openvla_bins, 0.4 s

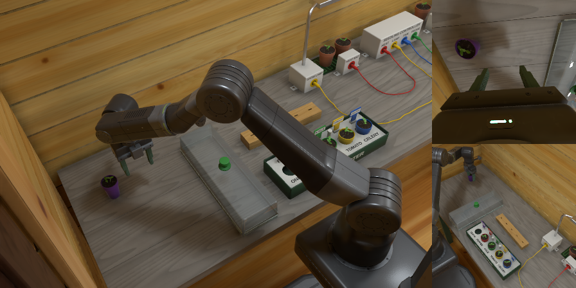R -235 66 1259, 7 68 73, 85 -42 31, 68. Base. Camera 1077, -6 -68 -73

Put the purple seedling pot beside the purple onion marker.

61 143 132 128 128 128 158 128 128 128
